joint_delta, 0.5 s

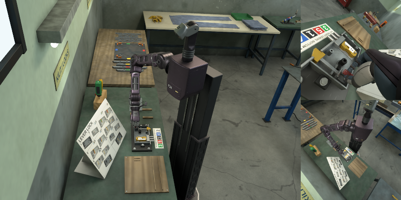R joints 2 70 -68 112 33 -11 -2, 224 -210 47, 0 0 -100, 50 87 0, 2, tips 13 29 104, 13 51 105, 6 38 54, -9 35 48, -18 35 44. Torso joints 927. Base. Camera 1017 941 1270, -50 -64 -58, -82 57 7

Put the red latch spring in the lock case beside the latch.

R491500509500493498505498t501507498i501494498m500500500r500499501l500500500 B500500500
